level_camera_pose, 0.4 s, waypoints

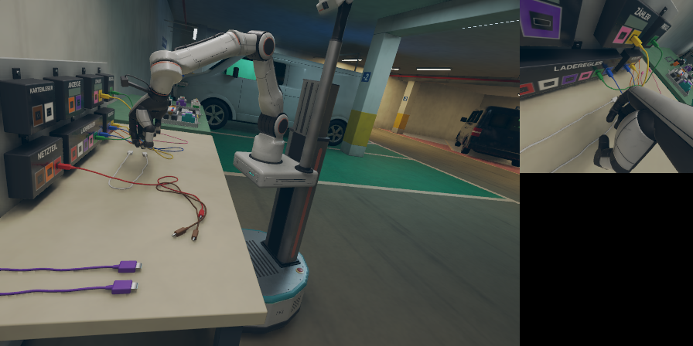R -357 292 914, 10 98 -14, -66 17 73, 18, tips 24 39 155, 25 95 156, 9 61 106, -14 57 94, -30 56 85. Base. Camera 1210, 6 31 95, 98 -18 0
R411573479510598486434517573018t500500500i500500500m500500500r500500500l500500500 B500500500

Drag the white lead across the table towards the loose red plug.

R407576471519598493407520532019t500499500i500501500l500500499
